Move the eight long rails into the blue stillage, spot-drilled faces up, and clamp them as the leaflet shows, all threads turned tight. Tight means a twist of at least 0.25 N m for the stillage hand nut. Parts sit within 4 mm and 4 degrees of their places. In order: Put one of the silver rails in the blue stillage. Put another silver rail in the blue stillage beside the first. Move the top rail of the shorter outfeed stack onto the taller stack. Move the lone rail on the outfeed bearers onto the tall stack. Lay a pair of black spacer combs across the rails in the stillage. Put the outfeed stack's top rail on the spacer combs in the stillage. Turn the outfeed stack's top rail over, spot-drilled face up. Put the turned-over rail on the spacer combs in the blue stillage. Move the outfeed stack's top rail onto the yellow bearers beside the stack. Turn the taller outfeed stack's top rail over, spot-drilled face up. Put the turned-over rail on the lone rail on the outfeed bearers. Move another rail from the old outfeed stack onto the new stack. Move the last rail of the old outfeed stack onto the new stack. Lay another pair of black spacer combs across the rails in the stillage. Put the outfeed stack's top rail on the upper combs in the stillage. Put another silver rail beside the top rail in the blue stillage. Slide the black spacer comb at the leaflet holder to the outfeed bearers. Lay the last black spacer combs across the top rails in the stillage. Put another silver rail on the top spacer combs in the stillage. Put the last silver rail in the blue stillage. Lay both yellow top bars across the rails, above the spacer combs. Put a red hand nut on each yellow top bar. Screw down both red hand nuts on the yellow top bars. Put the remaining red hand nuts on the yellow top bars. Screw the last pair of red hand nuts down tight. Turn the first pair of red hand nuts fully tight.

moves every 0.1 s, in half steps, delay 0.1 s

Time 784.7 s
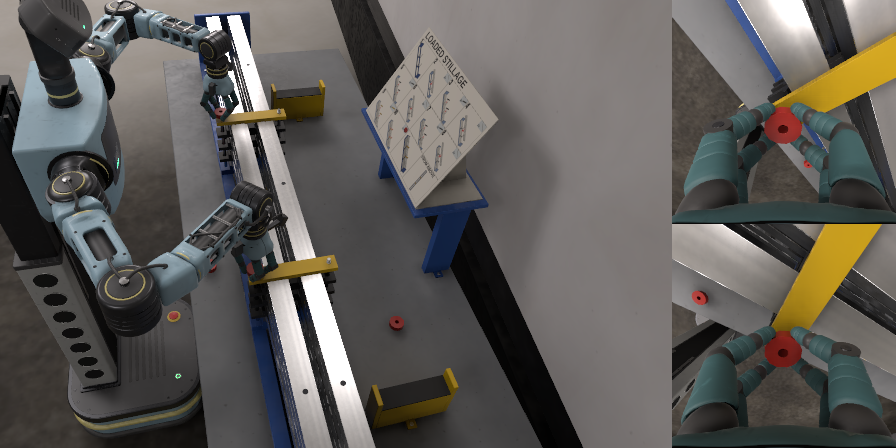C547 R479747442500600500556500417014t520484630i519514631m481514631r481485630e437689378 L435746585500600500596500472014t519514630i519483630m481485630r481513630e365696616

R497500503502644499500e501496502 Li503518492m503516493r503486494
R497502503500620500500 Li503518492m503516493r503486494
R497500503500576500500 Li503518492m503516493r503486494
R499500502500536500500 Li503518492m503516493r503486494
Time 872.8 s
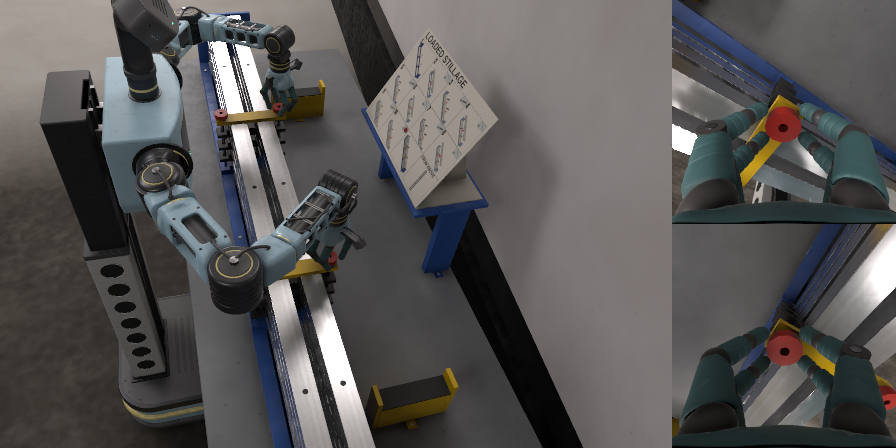C547 R521746455500600500434500425027t519479631i519522631m481522631r481477631e478689392 L477746598500600500577500436029t519522630i519477631m481477631r481523631e407702626

Rt500505500i500495500m500495500r500505500 Li500504501m500504501r500496501
Rt500505500i500495500m500495500r500505500 Lt500496501i500504501m500504501
Rt499500500i500499500m500500499r500505500 Lt500497500i500505500m500499500r500496500
Rt500501500i500499500m500498500r500501500 Lt500501501i500500499r500495500
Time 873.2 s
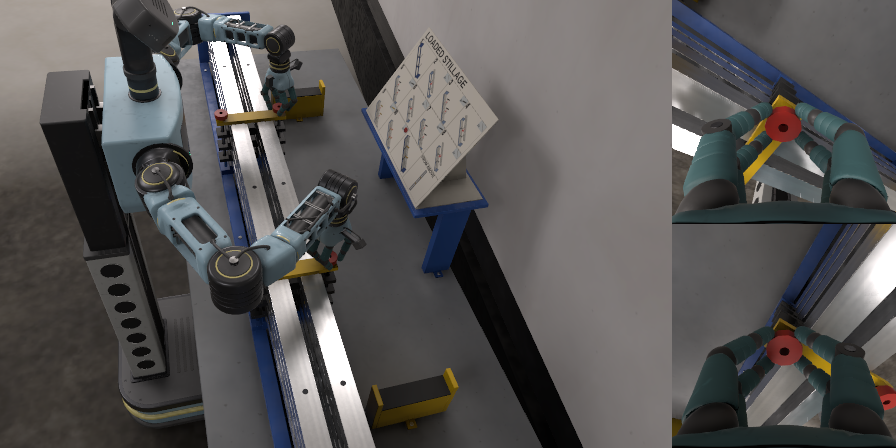C547 R521746455500600500434500425020t518483631i519519632m481519631r481483631e478689392 L477746598500600500577500436021t519518631i519481632m481479631r481519631e407702626

Rt500506498i500491497m500490497r500507498 Lt500501500r500494500
Rt500511496i500484494m500483494r500513495 Lt500496499i500508498m500508498r500494498
Lt500491497i500515496m500516496r500488495
Ri500487495 Li500514496m500514496r500490495
R498498501500528500500i500487495m500485494r500512495 L498500499502528499500i500514495m500512496r500488495
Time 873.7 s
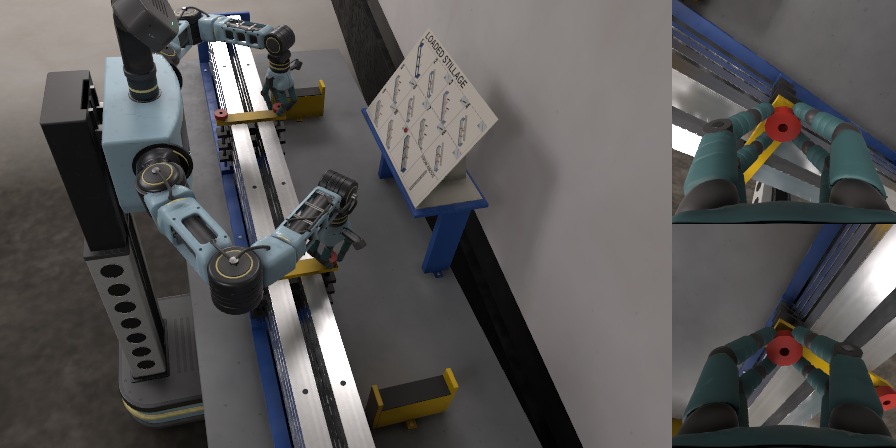C547 R521746455500600500434500425015t519485631i519516631m481517631r481485631e478689392 L477746598500600500577500436017t519515630i519483631m481483631r481516631e407702626

R500498500500570500500t500510496i500485494m500483493r500514494 L499500498502568499500t500494498i500514495m500512496r500486495
R498498501500608500500t500511496i500484494m500482493r500515494 L499498498500606500500
R498498501499626498500i500483493m500481492r500515493 L499498498500626500500t500493497i500515494m500513495r500486494e504496499
R498498501500634500500t499512495i500482492m500480491r500516493 L498500499500634500500t499492497i500517493m500515494r500484493
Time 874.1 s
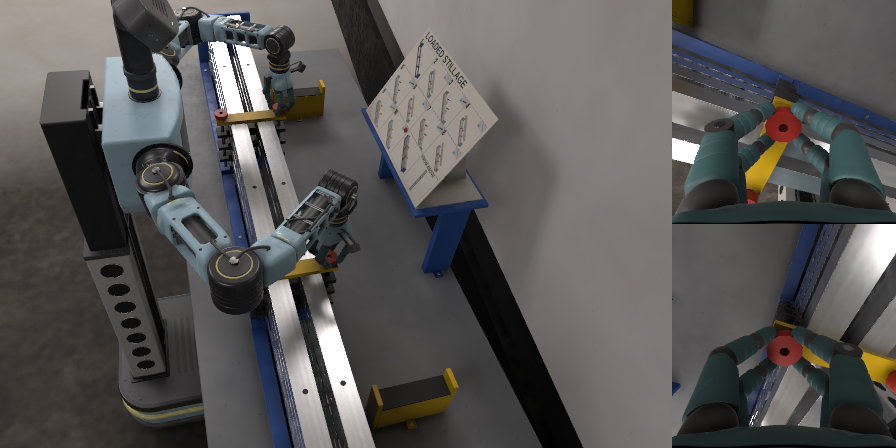C547 R521746455500600500410500456014t519485630i519516631m481516631r481485630e478689392 L477746598500600500547500412016t519515630i519483631m481483631r481516631e407702626

R498498501500636500500 L498500499500636500500t499491497i500519492m500517493r500482492
R500498500500636500500m500481492 L498498501500636500500i500520492m500518493r500481492
R498498501500636500500 L498498501500636500500
R498498501500636500500 L500498500498636501500r500483493
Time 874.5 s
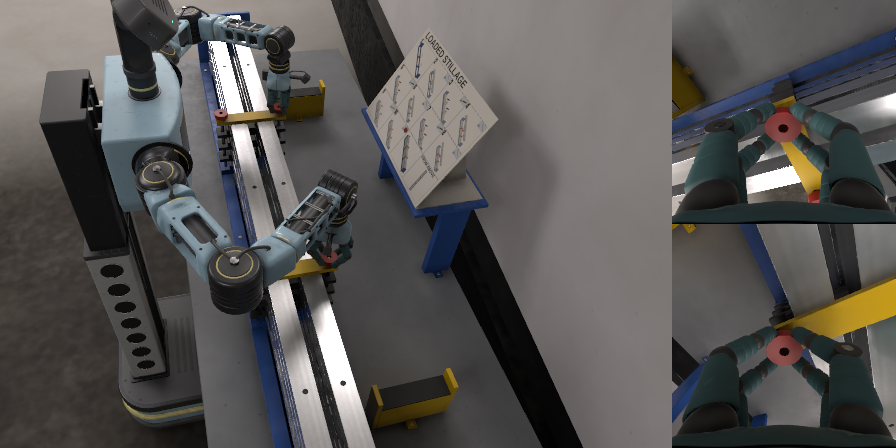C547 R521746455500600500405500531014t519485630i519516631m481516631r481486630e478689392 L477746598500600500472500404014t519514630i519484631m481484630r481516631e407701626

R498498501500636500500 L500498500498636501500m500517493
R498498501500636500500e501494504 L500498500500636500500
R498498501500636500500 L499500498500636500500e502494501
R500498500500638500500 L499500498500638500500
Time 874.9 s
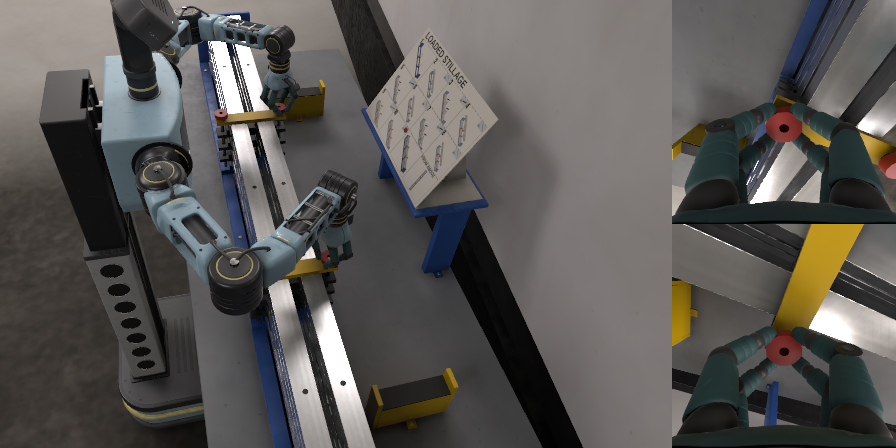C547 R521746455500600500454500589014t519485630i519515630m481516631r481486630e478689392 L477746598500600500413500451014t519514630i519484631m481484630r481517631e407701626

R500498500500638500500 L499498498500636500500
R500498500500636500500 L500498500500636500500
R501498502500636500500 L500498500500636500500
R500498500500636500500 L500498500500636500500
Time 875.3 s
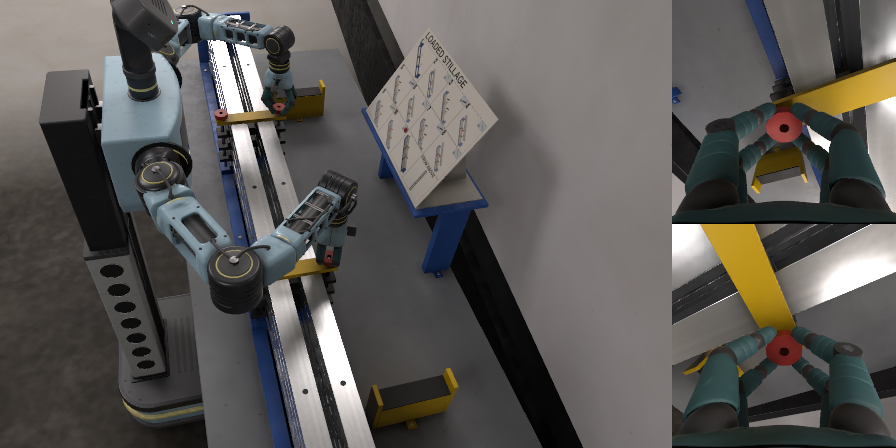C547 R521746455500600500530500595014t519485630i519515630m481516631r481486630e478689392 L477746598500600500404500527014t519514630i519484631m481484630r481517631e407701626

R500498500502636499500 L500500500500636500500
R500498500501636498500 L500500500500636500500
R500498500499636498500e501496502 L500498500500636500500
R501498502500636500500 L500498500500636500500
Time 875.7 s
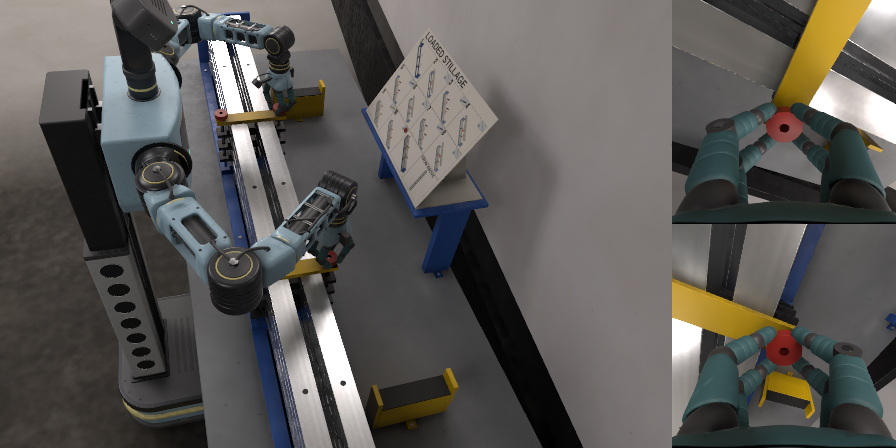C547 R521747455500600500588500547014t519485630i519515630m481516631r481485630e478690392 L477746598500600500450500587014t519514630i519484631m481485630r481517631e407701626

R501498502500636500500 L500498500500636500500
R500498500502636499500 L500500500500636500500
R500498500500636500500 L499500498500636500500
R500498500500636500500e501496502 L499500498500638500500
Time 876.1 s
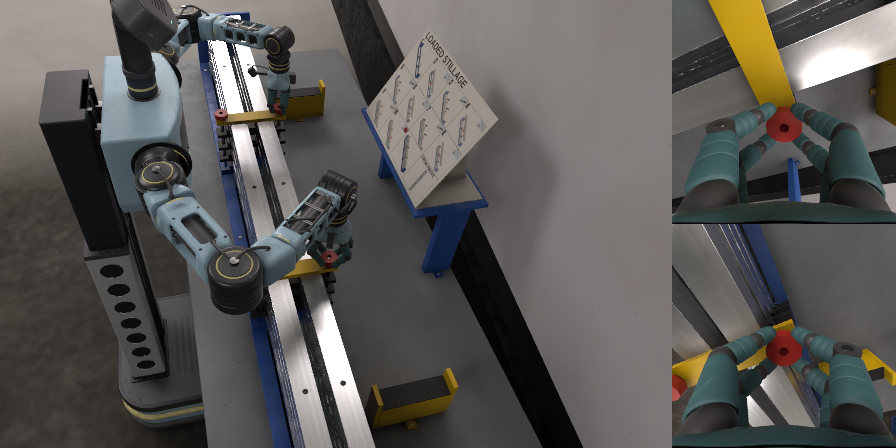C547 R521747455500600500596500472014t519485630i519515630m481516631r481485630e478690392 L477746598500600500526500597014t519514630i519484631m481485630r481517631e407701626

R500498500500636500500 L499498498500638500500
R500498500499636498500 L499498498500636500500
R500498500499636498500 L499498498500636500500
R500498500499636498500 L499500498500636500500i500519491m500516493r500481492
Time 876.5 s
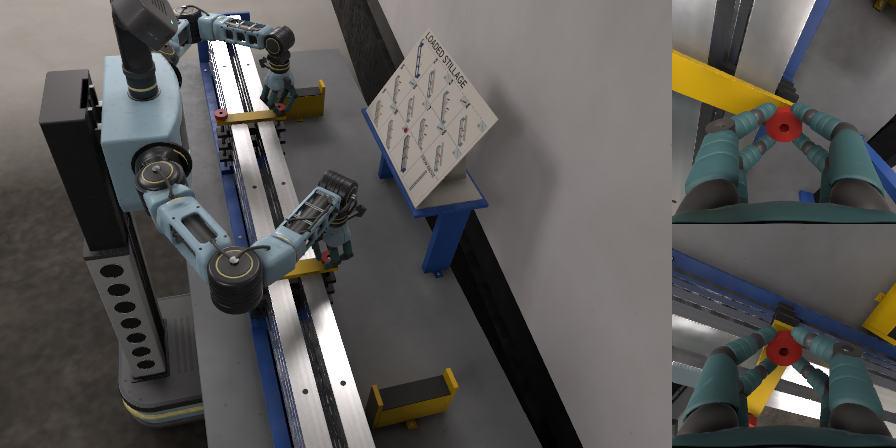C547 R521747455500600500548500413014t519485630i519515630m481516631r481485630e478689392 L477746599500600500586500551014t519514630i519484631m481485630r481517631e407701626

R500498500502636499500e501496502 L499500498500636500500e499492502
R500498500502610499500 L499498498500610500500
R500498500500568500500 L499498498500568500500
hold
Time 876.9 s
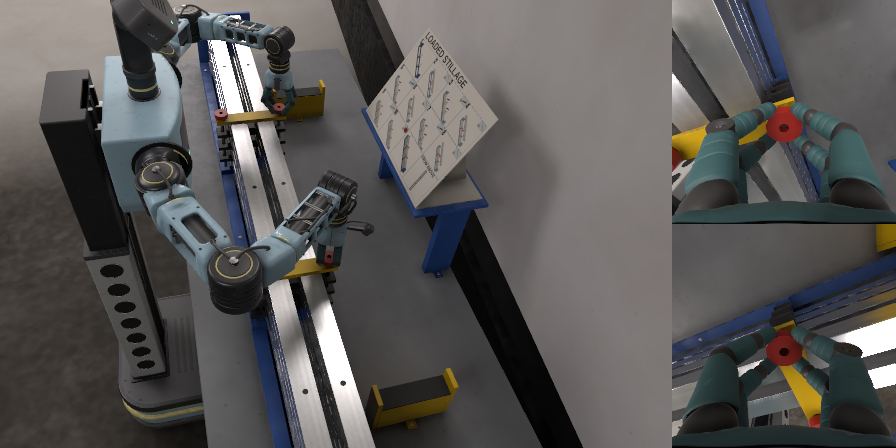C547 R521747455500600500480500402014t519485630i519515630m481516631r481485630e478689392 L477747599500600500598500482014t519514630i519484631m481484630r481516631e407700626

hold
hold
Lr500482492
Rt500508497i500488495m500486494r500511495 Lt500494497i500514494m500511495r500487495
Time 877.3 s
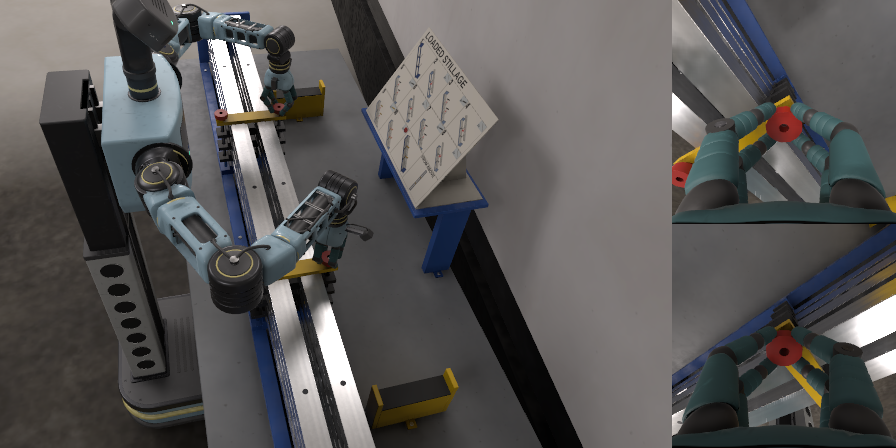C547 R521747455500600500472500404016t519484630i519517631m481517631r481484630e478689392 L477746599500600500597500475016t519515630i519483631m481483631r481517631e407700626

Rt500502499i500496499m500496499r500503499 Lt500498500i500504499m500503499r500496499
Rt500499500i500501500m500501500r500499500 Lt500501500i500499500m500499500r500501500
Rt500497500i500503500m500503500r500497500 Lt500503500i500497500m500497500r500504500
Rt500495500i500505500m500505500r500495500 Lt500506500i500495500m500495500r500505500
Rt499490500i500509499m500509499r500490500 Lt499511501i500491500m500491500r500509500
Rt499492500i500509500m500509499r500489500 Lt499510501m500490500r500507500
Ri500505501m500505500r500493501 Lt499505500i500496500m500495500r500504500
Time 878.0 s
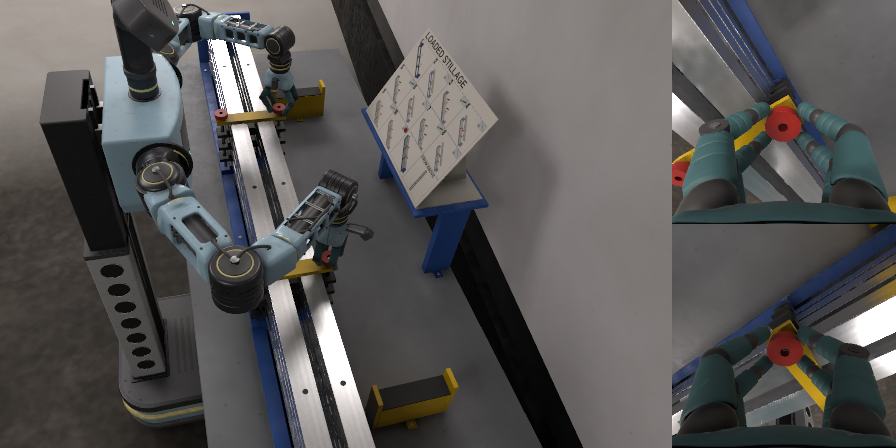C547 R521747455500600500472500404033t519475631i519525630m481525631r481476630e478689392 L477746598500600500597500475034t519525631i519475631m481475631r481525631e407700626

Rm500501500r500498500 Lt500501500m500499500
hold
R498498499500490500500r500501500 L498500501500490500500
R498498499500454500500 L498500501500452500500
R498500501500412500500 L498500499500412500500
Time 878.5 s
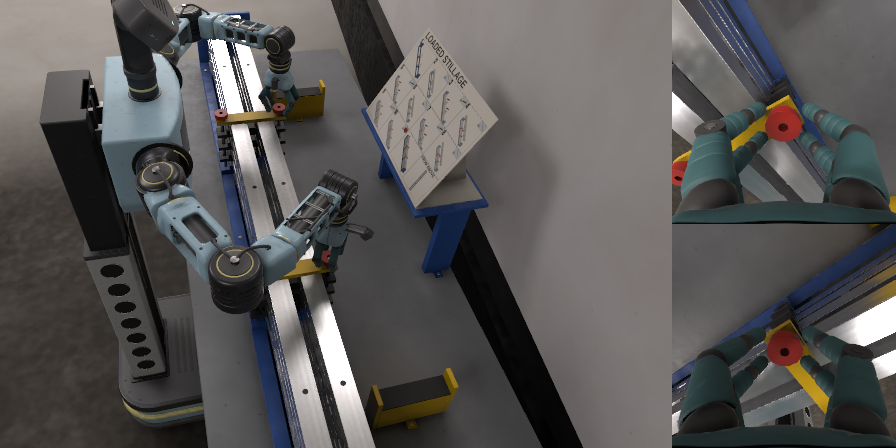C547 R521746455500600500475500403036t518474630i519527632m481527631r481474631e478689392 L477746598500600500598500478036t519526631i519474631m481473631r481526631e407700626

R498500501500382500500 L498498499499380498500
R498500501500368500500 L498498499499368498500
R498498499502364499500e498496499 L498498501500366500500
R498498499502364499500 L498500501500364500500
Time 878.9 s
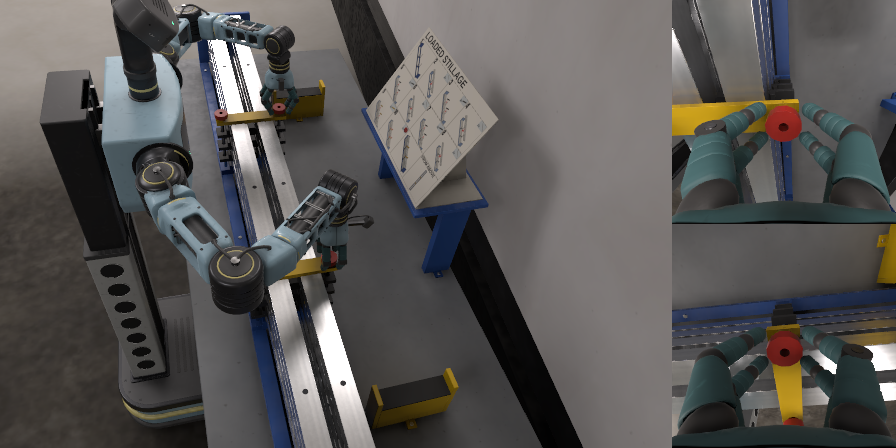C547 R521746455500600500539500408036t518474630i519527632m481527631r481474631e478689392 L477746598500600500591500542036t519526631i519474631m481474631r481526631e406700626

R498498499500364500500 L499500498500364500500
R498500499500364500500 L499500498500364500500
R498500499500364500500 L498498499500364500500
R500500500500364500500 L498498501500364500500
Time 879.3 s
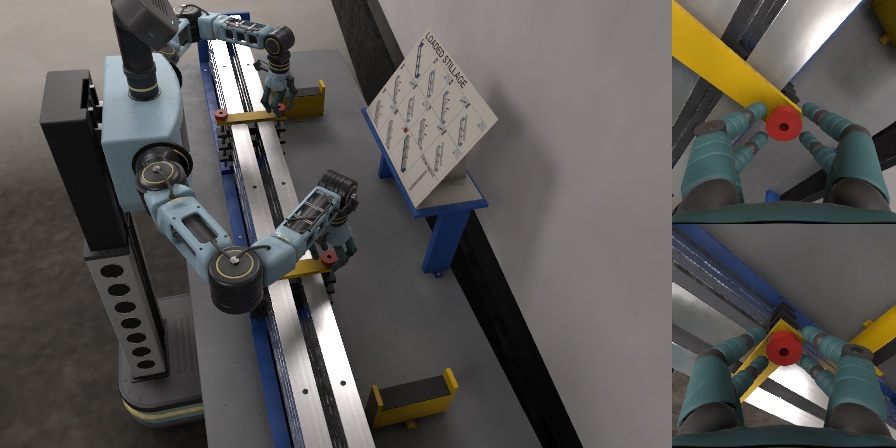C547 R521746455500600500593500462036t518474630i519527632m481527631r481474631e478689392 L477747598500600500536500593036t519526631i519474631m481474631r481526631e407700626

R498500499500364500500e501498502 L498498499500364500500
R498498499500364500500 L498500499500364500500
R498498499500364500500 L498500499500364500500
R498498501500364500500 L498500501500364500500
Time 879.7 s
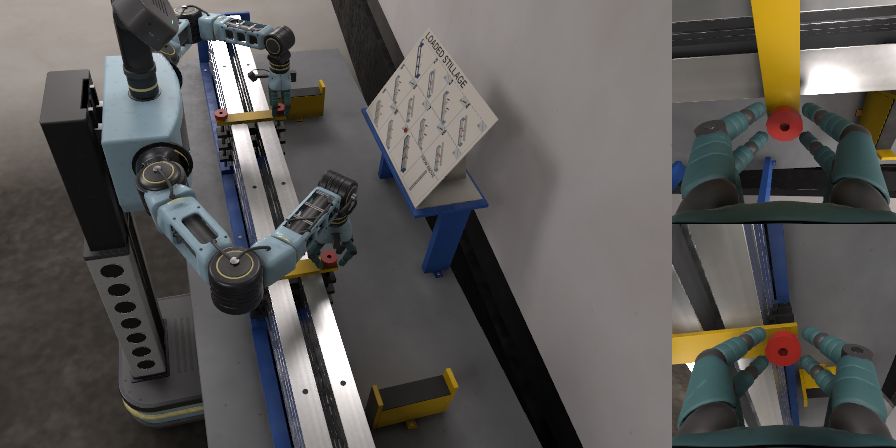C547 R521746455500600500592500538036t518474630i519527632m481527631r481474631e478689392 L477747598500600500459500591036t519526631i519474631m481474631r481526631e407701626

R500500500500364500500 L498498501500364500500
R500500500500364500500e501496502 L498498501499364498500
R499500498500366500500 L498498499499366498500e502498499
R498498499500366500500 L498500499499366498500
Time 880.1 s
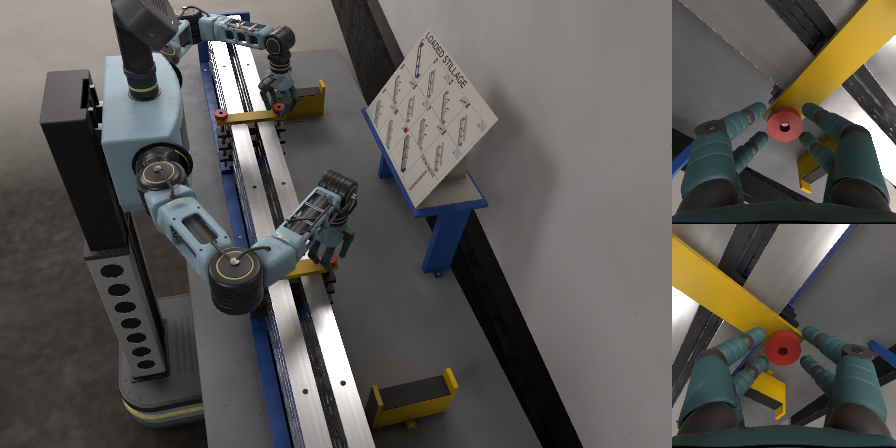C547 R521747455500600500539500592036t518474630i519527632m481527631r481474631e478689392 L477746598500600500407500536036t519526631i519474631m481474631r481526631e407701626

R498498499500364500500 L498498499500364500500
R498498499500364500500 L498500499500364500500
R498500501499364498500 L498500501500364500500
R498498501499364498500 L498500501500364500500
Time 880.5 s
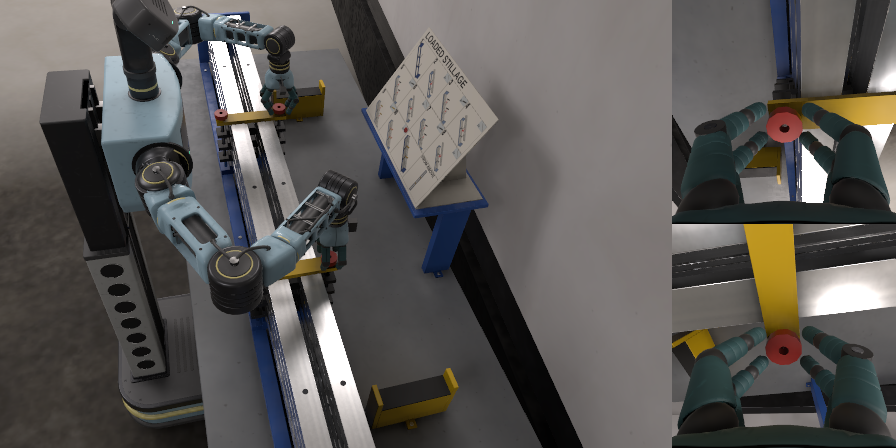C547 R521746455500600500463500593036t518474630i519527632m481527631r481474631e478689392 L477746598500600500408500461036t519526631i519474631m481474631r481526631e407702626

R498500501499364498500 L498498501500364500500e501494502
R498498499500364500500e501496502 L498498499500364500500
R498498499500364500500 L498498499500364500500
R498498499500364500500 L498498499500364500500
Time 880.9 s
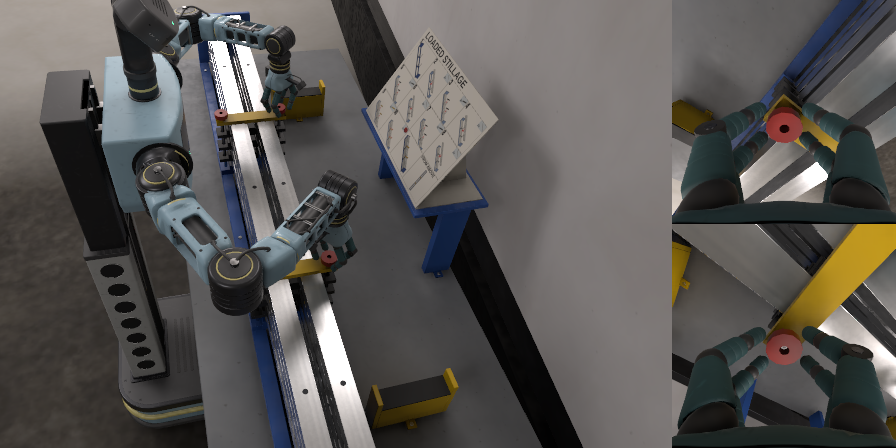C547 R521746455500600500409500540036t518474630i519527632m481527631r481474631e478689392 L477746598500600500462500407036t519526631i519474631m481474631r481526631e407700626

R498500501500364500500 L498500499501364498500
R498500501499364498500 L498500499502364499500
R498500499499364498500 L498500499500364500500
R498500499499374498500e501496502 L498498499500374500500
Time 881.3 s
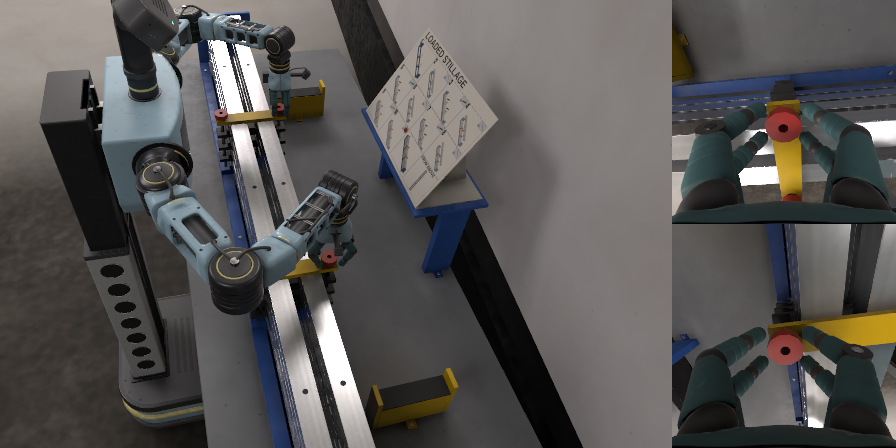C547 R521747455500600500407500464036t518474630i519527632m481527631r481474631e478690392 L477747598500600500538500408036t519526631i519474631m481474631r481526631e407701626

R498498499500412500500 L498498501500412500500
hold
R498498499500484500500
hold
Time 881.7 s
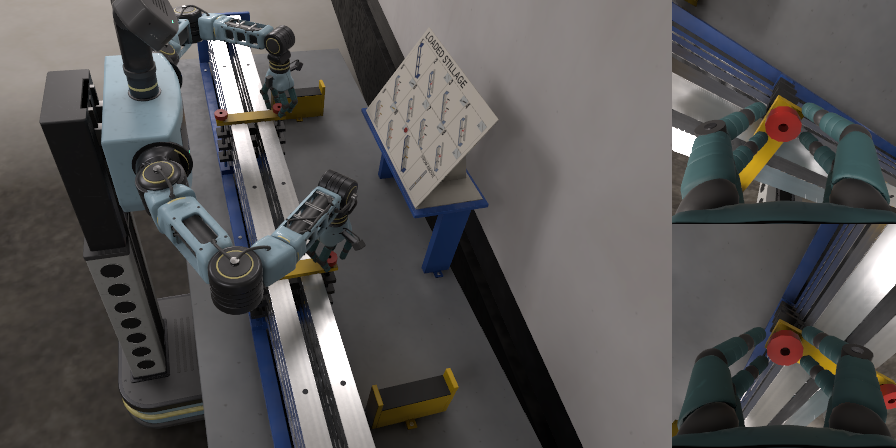C547 R521746455500600500434500425036t518474630i519527632m481527631r481474631e478689392 L477746598500600500576500436036t519526631i519474631m481474631r481526631e407701626

hold
Ri500498499r500501500 Lt500499500i500502500r500499500
R498500501t500504500i500494499m500496500r500504500 Lt500495500i500505500m500504500r500495500
Li500505500
Ri500495500m500496500r500504500 Lt500495500i500505500m500504500r500495500
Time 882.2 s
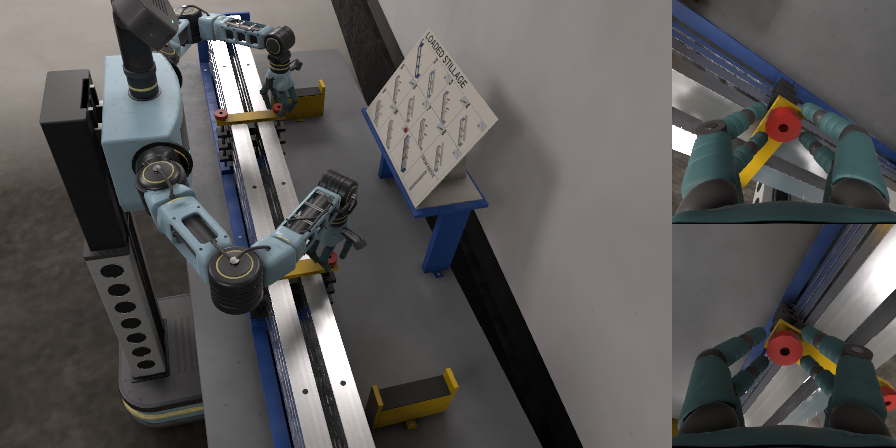C547 R521746455500600500434500425031t518476630i519524631m481525631r481476631e478689392 L477746598500600500577500436031t519523631i519477631m481475631r481524631e407701626

Rt500504500i500496500m500496500r500504500 Lt500495500i500505500m500504500r500495500
Ri500496500m500496500r500504500 Lt500495500i500505500m500504500r500495500
Rt500504500i500495500m500496500r500504500 Lt500495500i500505500m500504500r500495500
Rt500503500i500501500m500496500r500504500 Lt500495500i500506500m500504500r500495500
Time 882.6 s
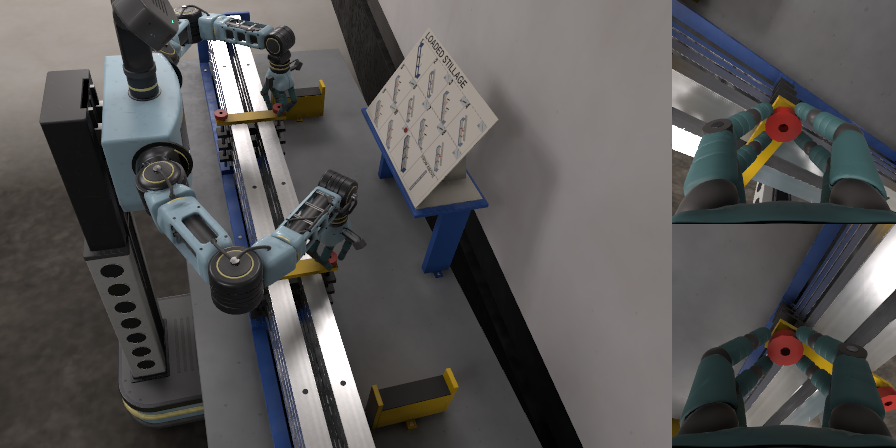C547 R521746455500600500434500425023t518480630i519520631m481521631r481480631e478689392 L477746598500600500577500436020t519517631i519482631m481480631r481518631e407701626

Rt500503501i500501500m500501500r500504500 Lt500501500i500500499m500504501r500500499
Rt500499500m500501500r500504500 Lt500497499i500506498m500504499r500495498
Rt500502499i500492498m500494498r500504498 L498500499t500492497i500513495m500511496r500488496
Rt500507497i500484495m500485495r500511496 Lt500489496i500515494m500513495r500485495
Rt500512496i500479492m500479492r500518492 Li500514495
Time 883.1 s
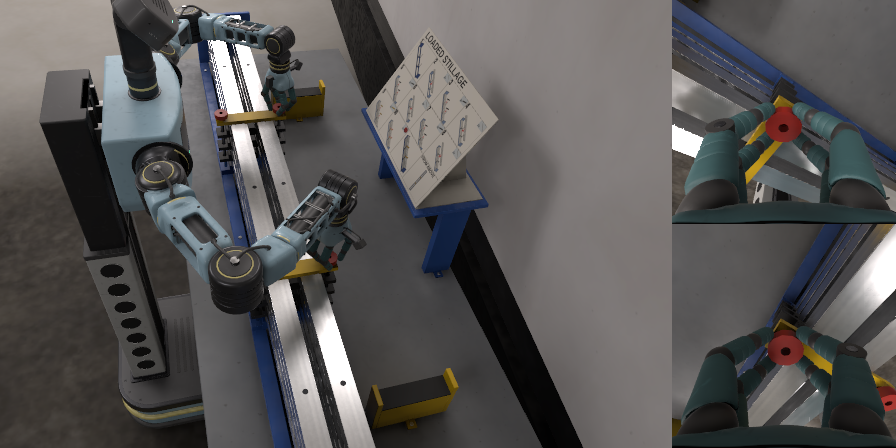C547 R521747455500600500434500425020t518483630i519519631m481519631r481484631e478689392 L477747598500600500577500436015t519515631i519484631m481483631r481516631e407701626

R498498499500526500500t500509497i500482493m500484494r500516493 L498498499500526500500t500491497
R498498501500568500500t500508497i500481492m500484494r500518492 L498498499500568500500t500490496i500516494m500514494r500486494
R498498501500606500500 L498498499500606500500t500492497i500514495m500512496r500488496
R498498501500628500500t500507498i500484494m500486495r500515494 L498498499499626498500t499492497i500515494m500512495r500487495
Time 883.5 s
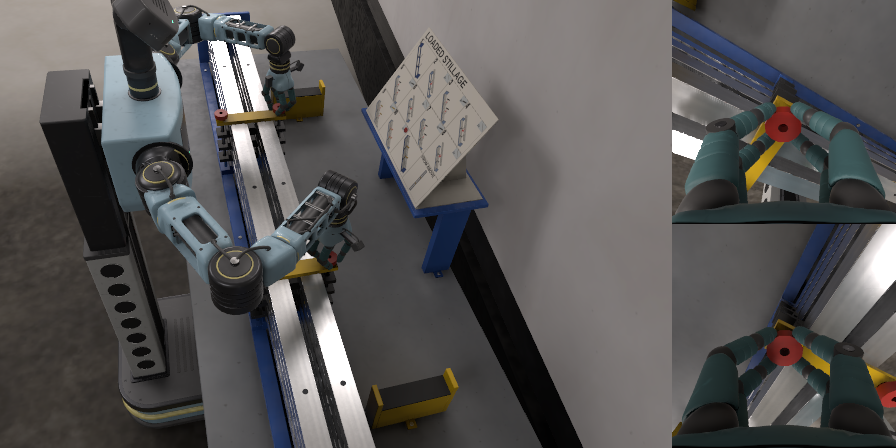C547 R521747455500600500420500440015t519485630i519516631m481516630r481485630e478689392 L477747598500600500562500421014t519514630i519484631m481483630r481515630e407701626

R498498501500634500500t500508497i500482493m500485494r500517493 L498498501499634498500t499491496i500517493m500514494r500485494
R498498501500636500500e501496502 L498498501500636500500t499489496i500519492m500516493r500483493
R498498501500636500500 L498498501500636500500t499489495i500520491m500517492r500483492
R498498501500638500500r500516493 L500498500500636500500m500517493
